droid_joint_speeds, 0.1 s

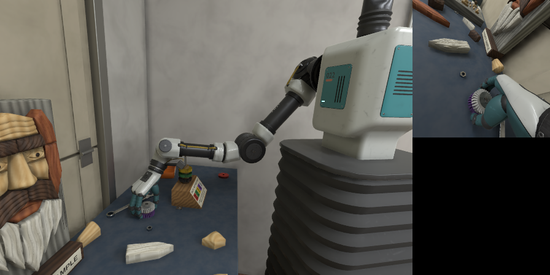R joints 32 3 63 29 -70 -48, 585 -178 855, 0 0 -100, 73 68 0, 49, tips 15 13 124, 24 78 126, 6 78 125, -11 42 56, -22 42 51. Torso joints 449. Base. Camera 494 480 1275, -17 -96 -23, -99 16 4

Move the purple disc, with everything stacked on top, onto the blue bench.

[0.03, 0.00, -0.05, 0.03, -0.01, -0.05, 0.50, 0.000, -0.036, 0.000, 0.004, 0.026, 0.000, 0.000, 0.026, 0.001, 0.000, 0.000, 0.000, 0.000, 0.000, 0.000, 0.000, 0.000, 0.000, 0.00]
